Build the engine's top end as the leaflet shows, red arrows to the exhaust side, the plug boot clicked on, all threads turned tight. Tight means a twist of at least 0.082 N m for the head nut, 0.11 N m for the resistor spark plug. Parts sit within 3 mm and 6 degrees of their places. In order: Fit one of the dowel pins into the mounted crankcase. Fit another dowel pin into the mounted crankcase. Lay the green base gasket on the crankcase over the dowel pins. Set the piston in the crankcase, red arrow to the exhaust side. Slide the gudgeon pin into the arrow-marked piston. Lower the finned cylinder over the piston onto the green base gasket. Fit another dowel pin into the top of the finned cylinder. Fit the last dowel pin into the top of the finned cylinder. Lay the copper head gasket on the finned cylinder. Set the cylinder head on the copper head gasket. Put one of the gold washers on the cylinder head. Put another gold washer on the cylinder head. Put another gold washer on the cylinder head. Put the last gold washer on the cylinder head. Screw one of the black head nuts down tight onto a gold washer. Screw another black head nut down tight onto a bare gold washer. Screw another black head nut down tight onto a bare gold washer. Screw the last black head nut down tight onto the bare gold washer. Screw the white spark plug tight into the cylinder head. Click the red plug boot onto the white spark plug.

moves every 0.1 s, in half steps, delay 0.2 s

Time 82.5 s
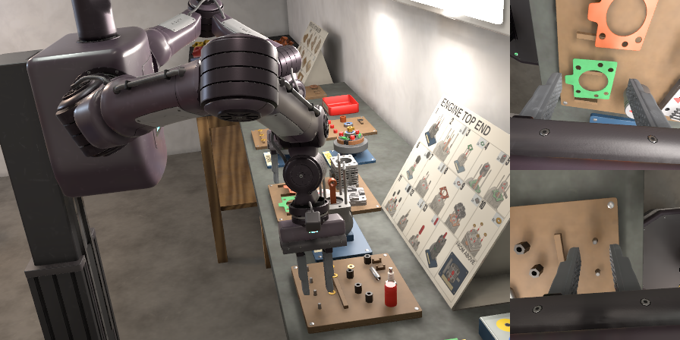C522 R513652469501598481400500492024e490542425 L509648582495598479599508511070e463548643

hold
hold
hold
hold
hold
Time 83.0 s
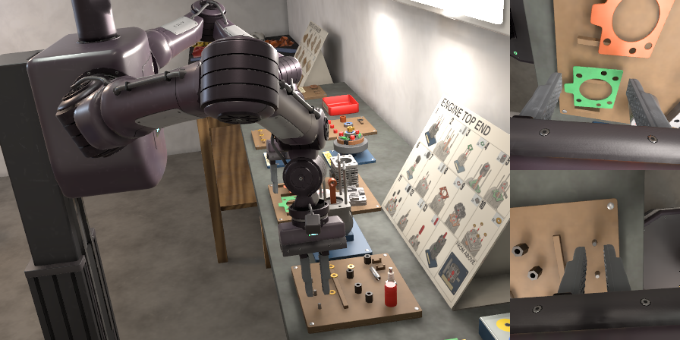C522 R513652468502598481400500492019e490542425 L509653581495597478599508511070e464551643

L500498500
hold
L498498501
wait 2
R499514498
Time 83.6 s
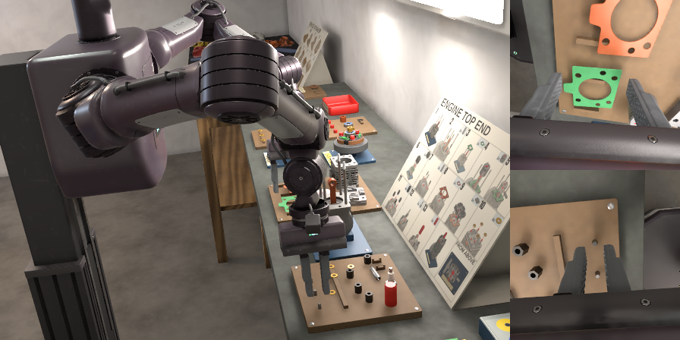C522 R513652468502598481400500492019e490542425 L509652582495597478599508511070e464551643

R500528500
R498528501e512530506
R497518500499500498500e507528500
R496508498e502516496
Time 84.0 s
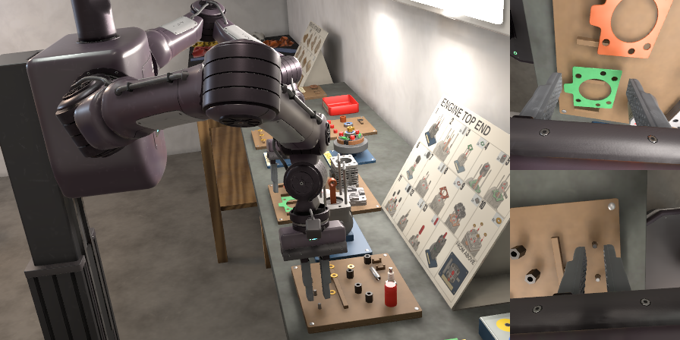C522 R513655468501598481400500492019e491544425 L509652582495597478599508511070e464551643

hold
hold
R497500500500500500482
hold
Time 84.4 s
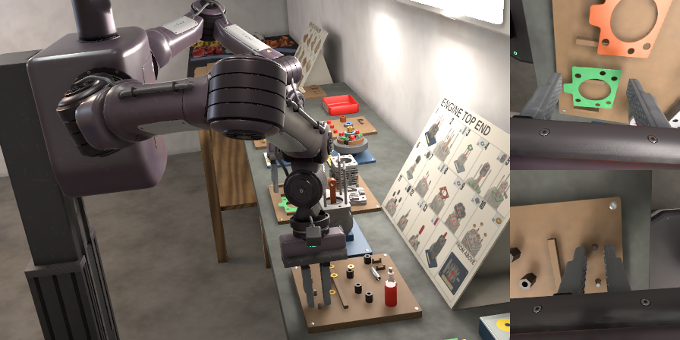C522 R513657468502598481400500492019e492548425 L509652582495597478599508511070e464550643

hold
hold
hold
hold
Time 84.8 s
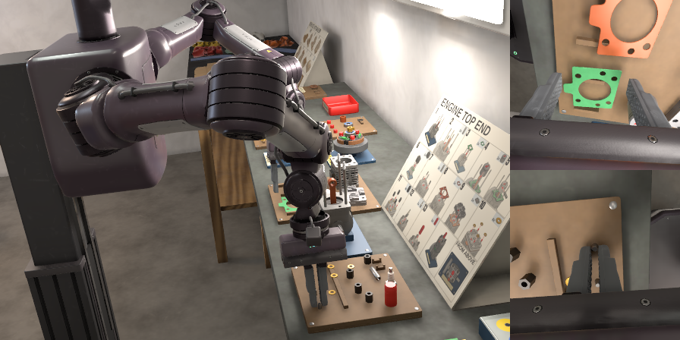C522 R513658469502598481400500492005e492548425 L509652582495597478599508511070e464550643

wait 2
R500476503
R501450512
R505438536
R509436561e522464549
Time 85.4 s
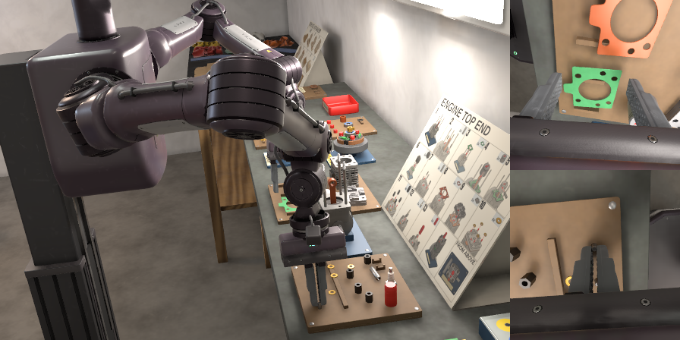C522 R513656469502598481400500492005e491547424 L509652582495597478599508511070e464550643

R514436575e525446572
R516434581e520444575
R515434582e512442579
R513434580e507444578
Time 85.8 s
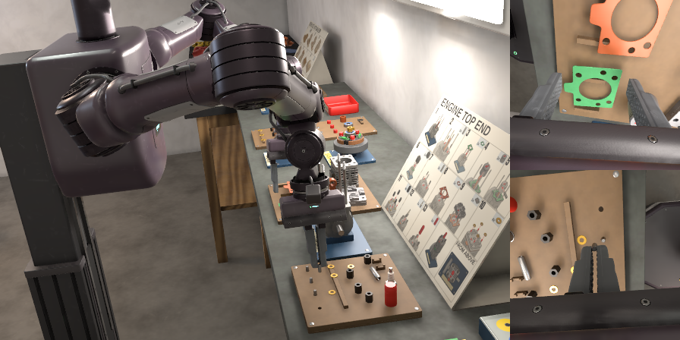C522 R516642480502598481400500492005e494538433 L509652582495597478599508511070e464550643

R514434578e498444580
R515434576e492450579
R517434578e485452582
R515434579e483460581
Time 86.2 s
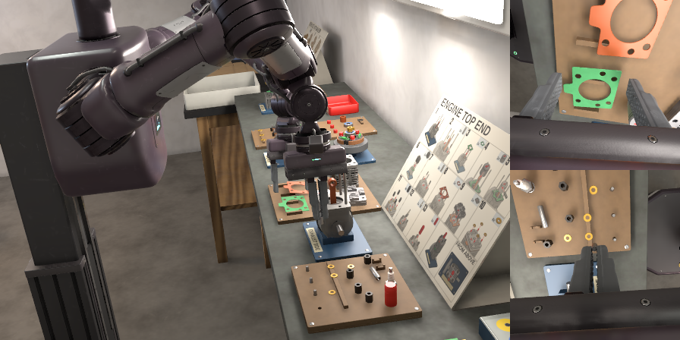C522 R519627499502598480400500492005e495525450 L509652582495597478599508511070e464550643

R515434579e478464580
R515436579e473466583
R516446581e477482588
R515464586
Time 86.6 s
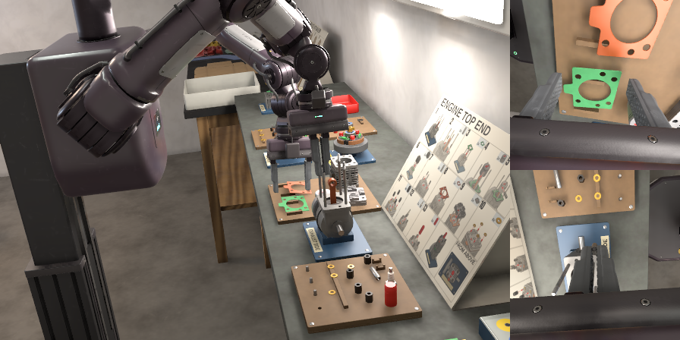C522 R523613517502598480400500492005e491515468 L509653582495597478599508511070e464550643

R518498589
R517532585
R512560559
R508576527
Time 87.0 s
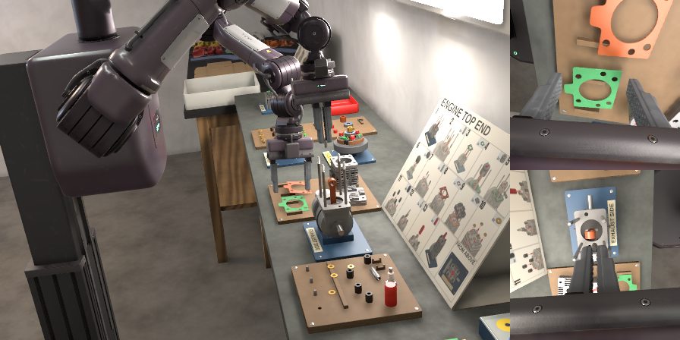C522 R528606536502598480400500492005e488515488 L509652582495597478599508511070e464550643

R502584503
R500584490
R497570490
R498552494
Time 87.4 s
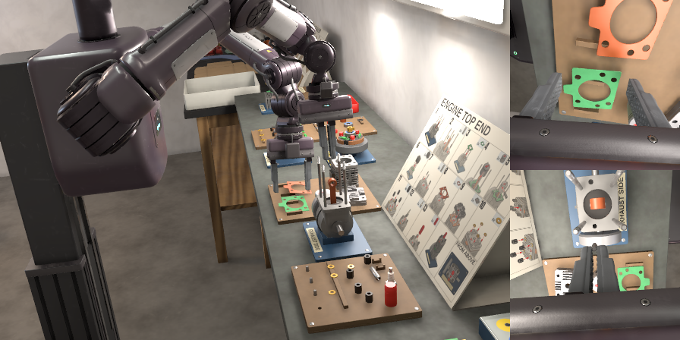C522 R530621545502598480400500492005e492526497 L509652582495597478599508511070e464550643

R498528497
hold
hold
hold
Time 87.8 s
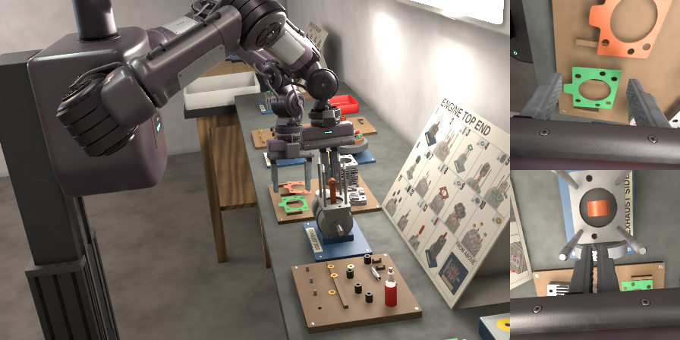C522 R530634544502598480400500492005e495533497 L509652582495597478599508511070e464550643

hold
hold
R498498494
R498498494
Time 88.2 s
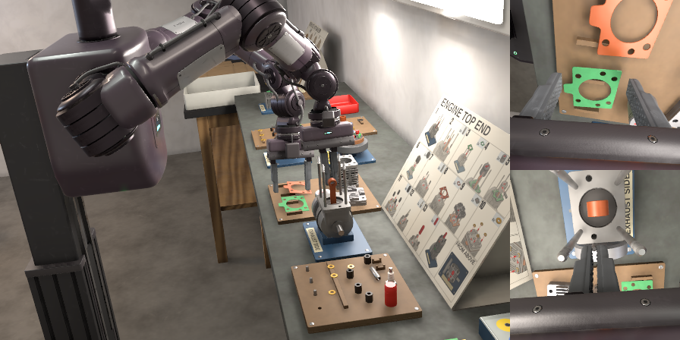C522 R530633544502598481400500492005e495533497 L509652582495597478599508511070e464550643

hold
hold
R498502491
R499506486500498500500
R499510488
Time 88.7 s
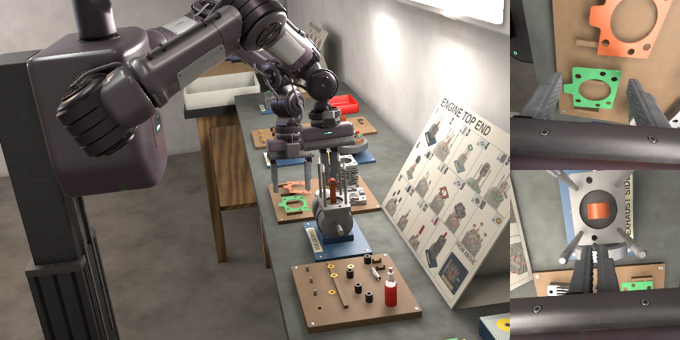C522 R530633544502598481400500492005e495532496 L509652582495597478599508511070e464550643

R498512494
R498512497e508520501
R496512498e510524500
R496512498
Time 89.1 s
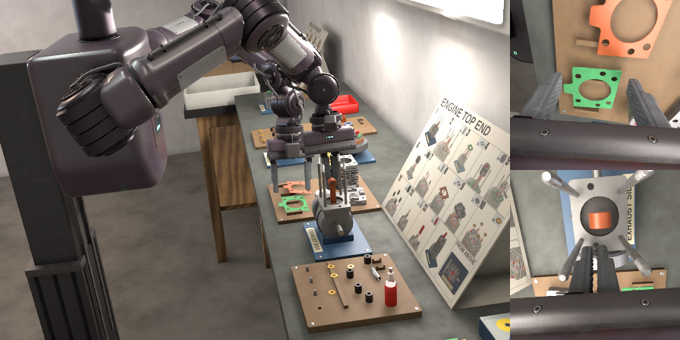C522 R530635542502598480400500491005e496533495 L509652582495597478599508511070e464550643

hold
hold
R496506498
R496500498
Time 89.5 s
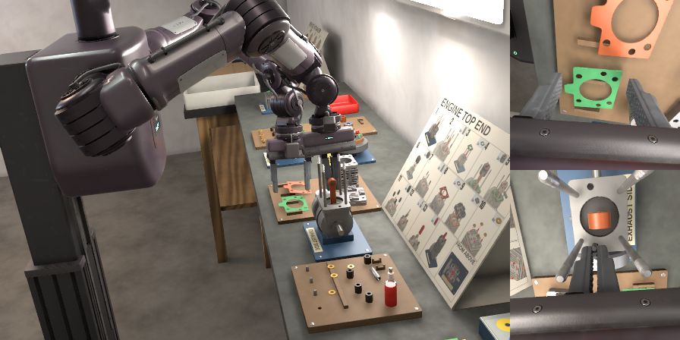C522 R530636542503598480400501491005e497535495 L509652582495597478599508511070e464550643

R496498498
hold
R496500498
R496504498
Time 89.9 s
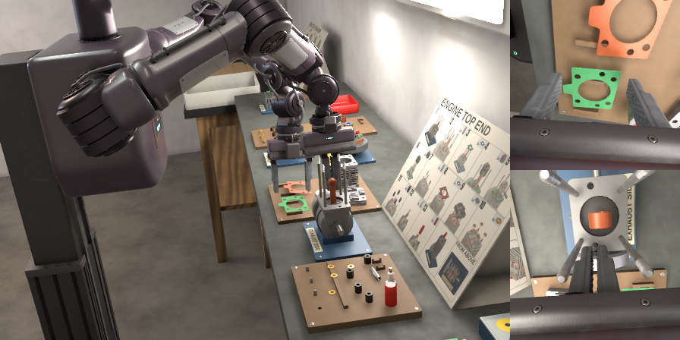C522 R530636542502598480400500491005e497535494 L509653582495597478599508511070e464551643

R498508497
R498510497
hold
hold
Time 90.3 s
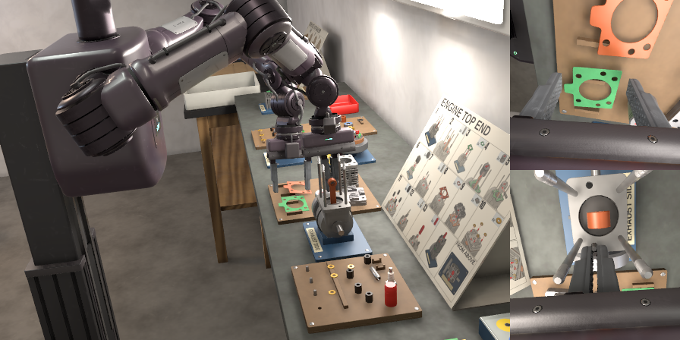C522 R530637542502598480400500491005e497535495 L509652582495597478599508511070e464550643

R498510497
R498516497
R498518497
R498518497
R498516497
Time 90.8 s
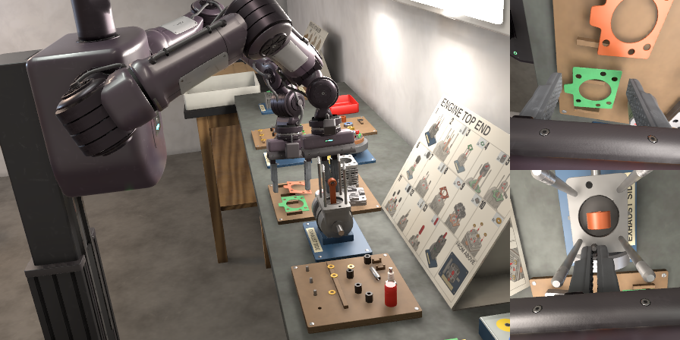C522 R530637542502598480400500491005e497536495 L509652582495597478599508511070e464550643

hold
hold
R498508497
R498502497500498500510
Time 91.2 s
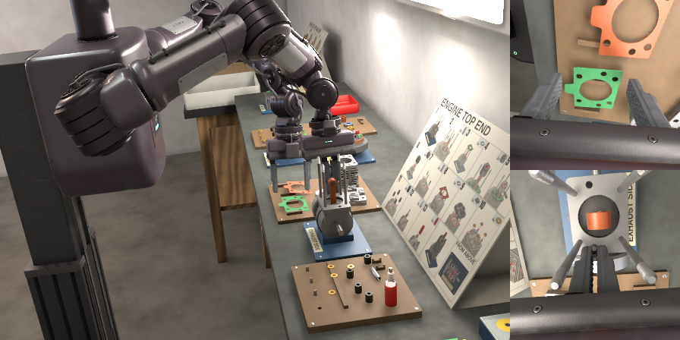C522 R530638542502598480400501491005e497537495 L509652582495597478599508511070e464550643

R498500497502498499508
R498500497502500499500
hold
hold
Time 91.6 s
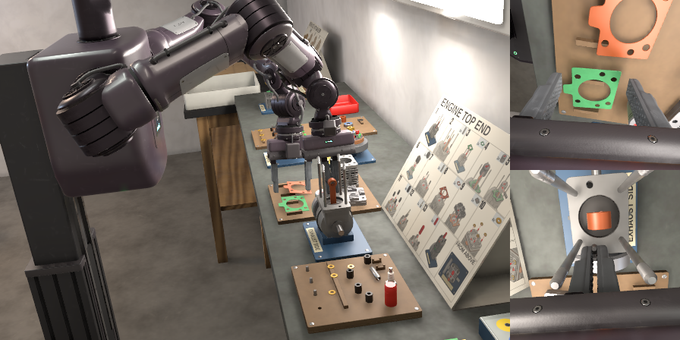C522 R530638542503598480400501491005e497536495 L509653582495597478599508511070e464551643

hold
R495498496
R496488495
R498478494
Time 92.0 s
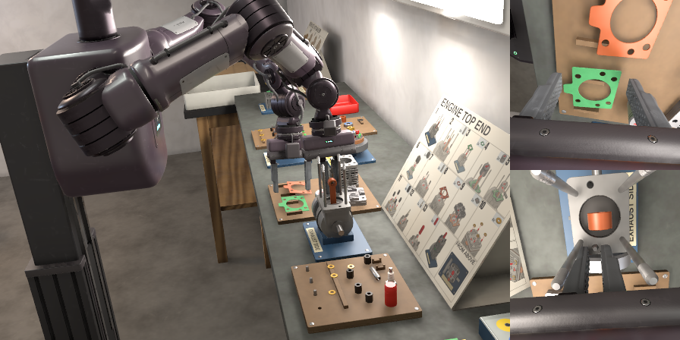C522 R530638542503598480400501491012e498536495 L509652582495597478599508511070e464550643

R498482497
R498492497
hold
hold
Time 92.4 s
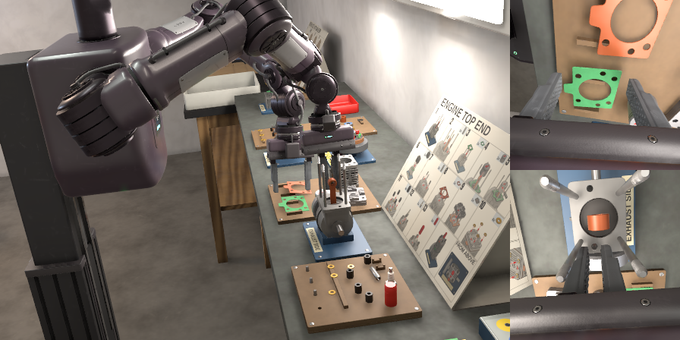C522 R530635541503598480400501491013e497534494 L509652582495597478599508511070e464550643

R499500498500500500488
hold
hold
hold
hold
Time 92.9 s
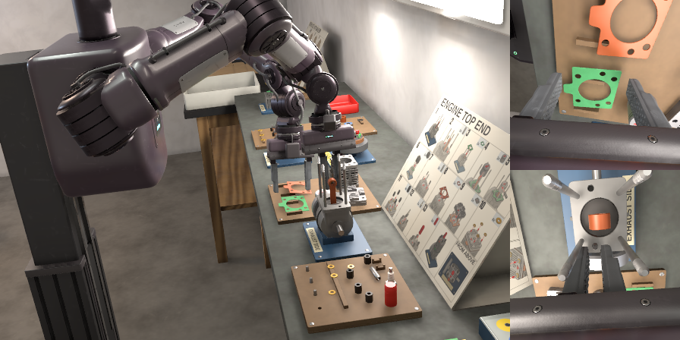C522 R530635541503598480400501491013e497534494 L509652582495597478599508511070e464550643

hold
hold
R498506497
R496514495
R496516495
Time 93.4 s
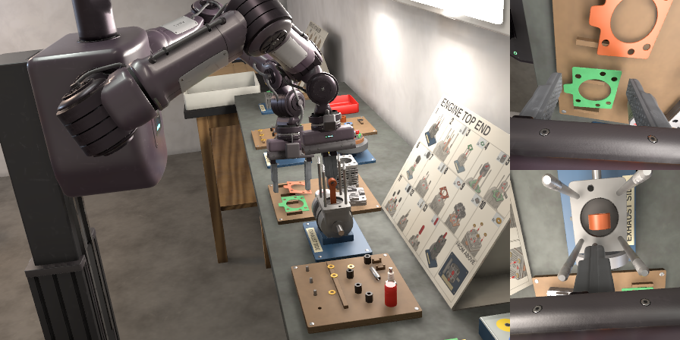C522 R530635541503598480400501491000e497534494 L509652582495597478599508511070e464550643

R496518495
R496526495
R498532494
hold
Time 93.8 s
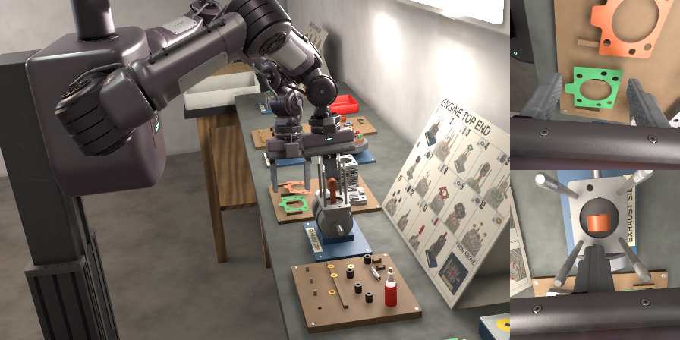C522 R530636541503598480400502491000e498535494 L508652582495597478599508511070e464550643

hold
R496520495
R498510497
R496500498
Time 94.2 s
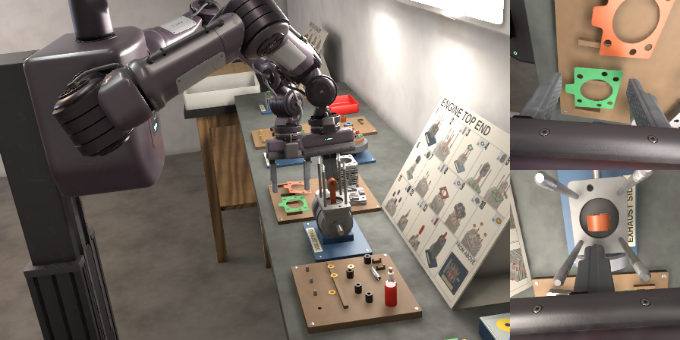C522 R530636541503598480400502491000e497536495 L508652582495597478599508511070e465550643

R496488498
R496464501
R495438504
R494418505e476456505
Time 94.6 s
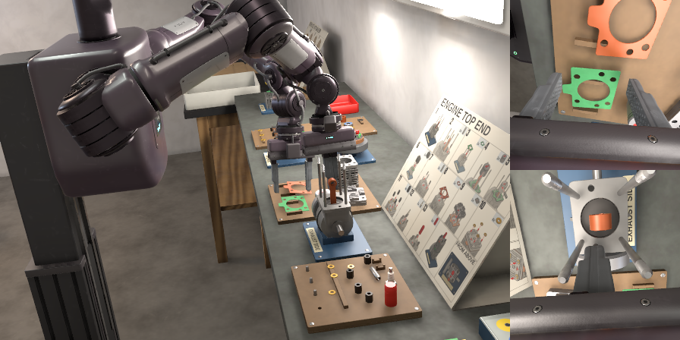C522 R530634541502598480400501491000e497535494 L509653582495597478599508511070e464551643

R492408503500498500518e471448505
R488414484500484500500e468436487
R478432459501470502500e471432459
R468458429501456502500
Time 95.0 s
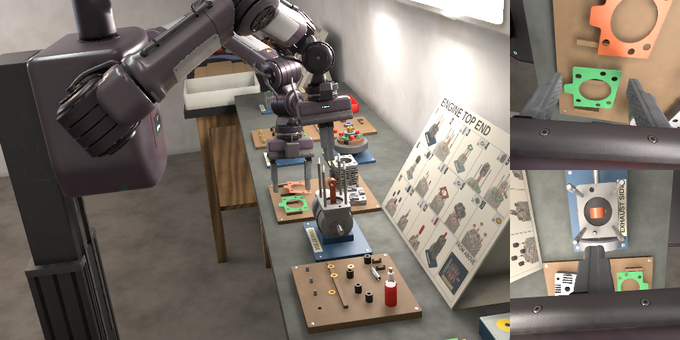C522 R529616543503598481401501488000e493525493 L509652582495597478599508511070e464550643

R461482412500444500500
R459500406498436501500
R459514410498434501500
R463540422500434500500
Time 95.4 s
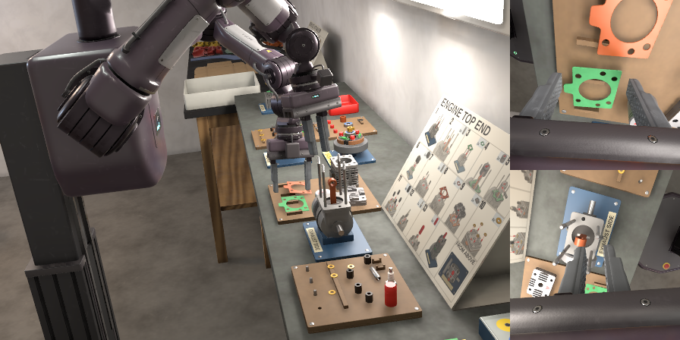C522 R522609527510598483412501453018e488512477 L509652582495597478599508511070e464550643

R468564434500434500500
R473580445498436501500
R478588451498438501500
R479590456500438500500e530548460
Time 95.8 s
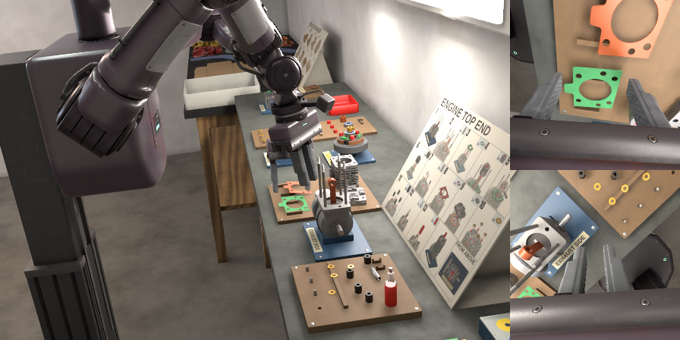C522 R515619511517598490446500416018e486510458 L509652582495597478599508511070e464550643

R477588457500440500500e538572444
R480584460500446500500e536590435
R483576465500454500500e528594434
R489560478500470500500e520580454
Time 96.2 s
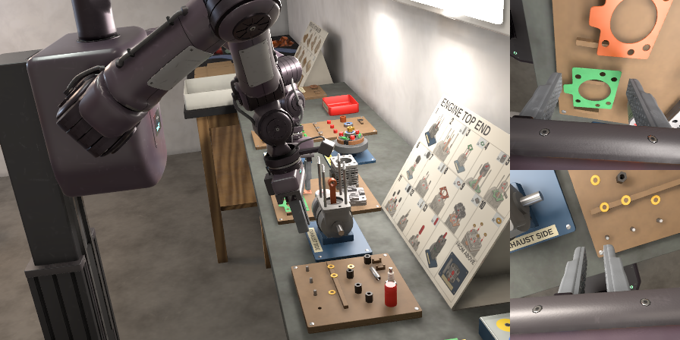C522 R511639502519598498490500401018e492520448 L509652582495597478599508511070e464550643

R493544490500488500500e515558476
R496524498e510534493
hold
hold
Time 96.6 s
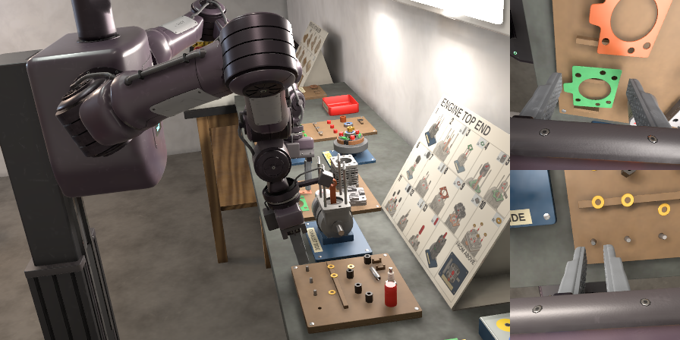C522 R509652497519598501508500400018e497538438 L509652582495597478599508511070e464550643

hold
hold
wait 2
R498500501
hold
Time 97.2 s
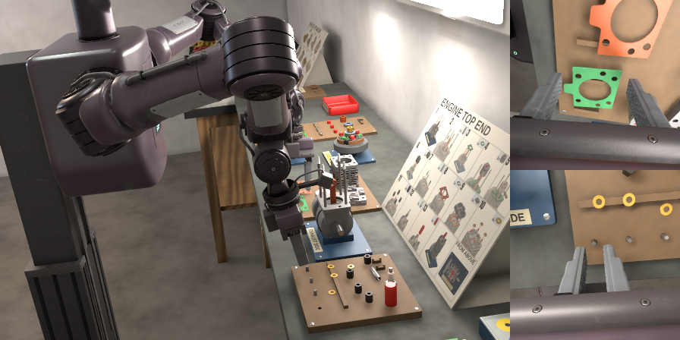C522 R509652498519598501508500400018e497539438 L509652582495597478599508511070e464550643

hold
hold
R499514498e505524496
R499526498500498500500e507542490
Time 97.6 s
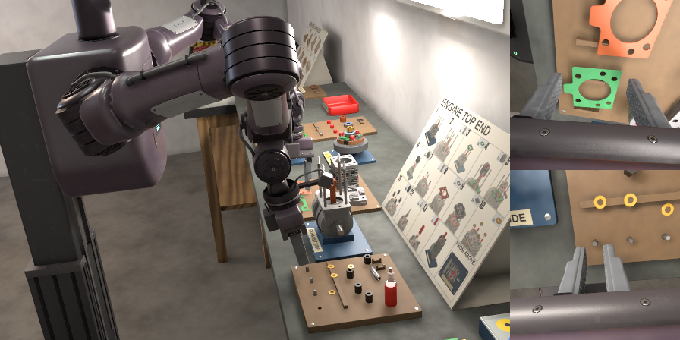C522 R509652498519598501508500400018e497539438 L509652582495597478599508511070e464550643

R499526496e506540491
R499516496e504528495
R499508498e502516496
R497502500
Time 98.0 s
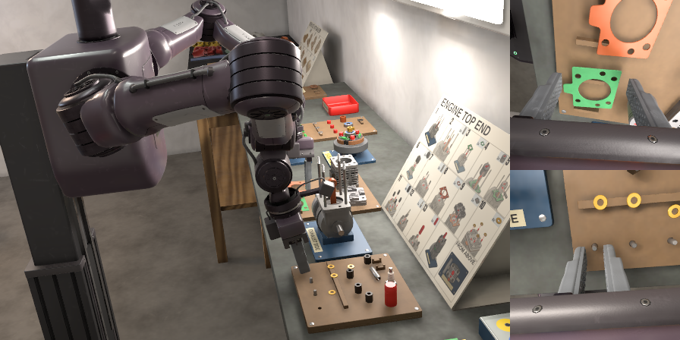C522 R509657498519598501509500400018e498545436 L509652582495597478599508511070e464551643

hold
R497498500500500500482
hold
hold
hold
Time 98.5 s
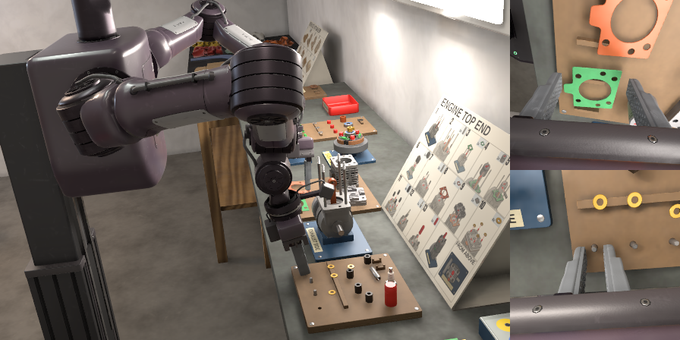C522 R509657498519598501509500400018e498547436 L509652582495597478599508511070e464550643

hold
hold
hold
hold
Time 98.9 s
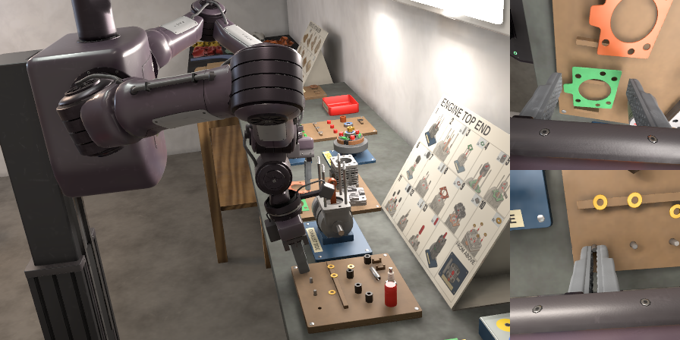C522 R509657498519598501509500400004e498547436 L509652582495597478599508511070e464550643

R500476500500496500500
R505450506500486500500
R520432520500460500500
R534424535500432500500
R541420544500416500500e484452502
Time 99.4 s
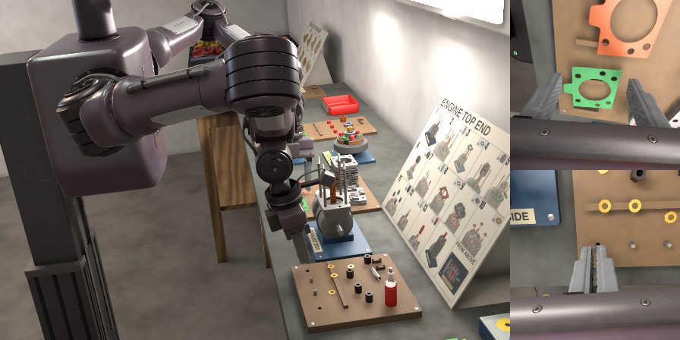C522 R510650499519598503518500402004e497544435 L509652582495597478599508511070e464550643

R545418549500410500500e486450511
R546416548500408500500e489454518
R545416546500408500500e492458526
R541416544500408500500e496458538
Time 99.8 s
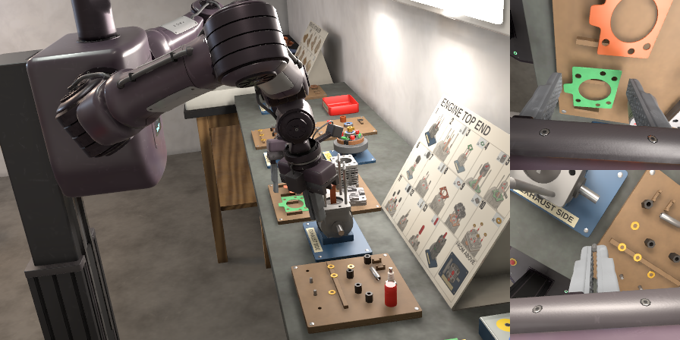C522 R520633509513598513573500432004e493533435 L509653582495597478599508511070e464550643

R540424543500410500500e499460548
R532464536500428500500
R521512527500450500500
R509554516502474499500
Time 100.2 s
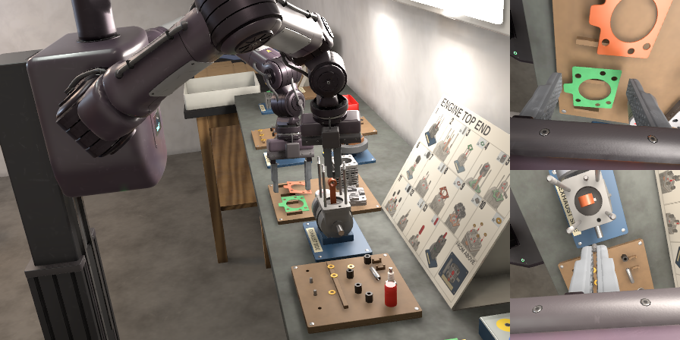C522 R530616519502598518600500493004e492523442 L509652582495597478599508511070e464550643

R502578506502492499500
R497572500
R496552501
R496528501
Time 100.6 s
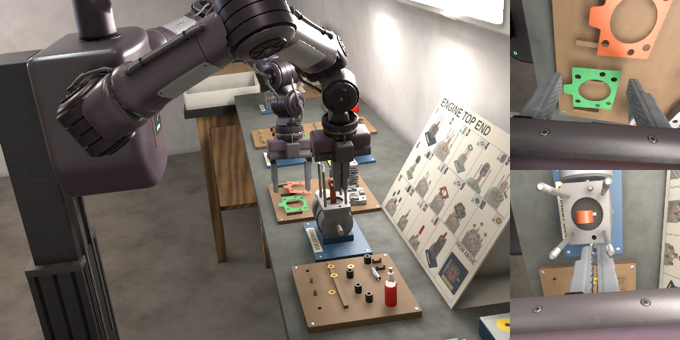C522 R532629523498598518600500510004e496528449 L509653582495597478599508511070e464550643

R497508500
hold
hold
hold
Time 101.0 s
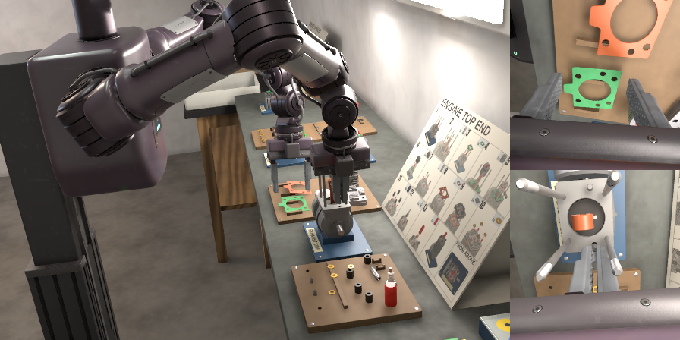C522 R532634523499598519600500510004e499531450 L509652582495597478599508511070e464550643

hold
R498498497
hold
R498498497
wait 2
R499506498
R497512500500502500500
R496516498
R498514497
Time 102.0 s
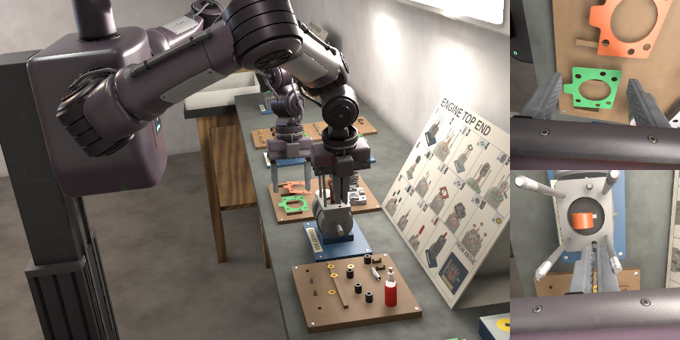C522 R532634523499598519600500510004e499532450 L509652582495597478599508511070e464550643

R498512497
hold
hold
R498514497
